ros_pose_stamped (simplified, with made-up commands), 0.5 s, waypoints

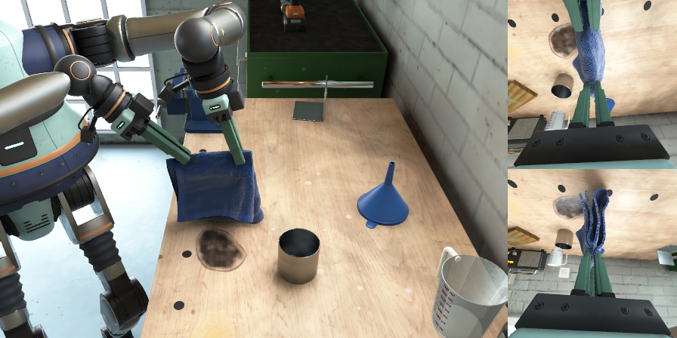R 407 237 174, 42 58 -70, -80 61 2, 6. L 471 319 175, 16 23 -96, -79 61 1, 8. Camera 1048 -87 652, -64 49 -58, 60 80 0
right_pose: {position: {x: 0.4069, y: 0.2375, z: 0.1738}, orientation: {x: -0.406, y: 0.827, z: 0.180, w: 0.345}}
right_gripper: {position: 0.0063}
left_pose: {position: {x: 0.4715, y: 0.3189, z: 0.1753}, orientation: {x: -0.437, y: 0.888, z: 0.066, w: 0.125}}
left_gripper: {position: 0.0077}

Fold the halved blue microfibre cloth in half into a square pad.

right_pose: {position: {x: 0.4574, y: 0.1996, z: 0.1346}, orientation: {x: -0.383, y: 0.838, z: 0.169, w: 0.349}}
right_gripper: {position: 0.0039}
left_pose: {position: {x: 0.5212, y: 0.2804, z: 0.1355}, orientation: {x: -0.413, y: 0.900, z: 0.061, w: 0.125}}
left_gripper: {position: 0.0052}
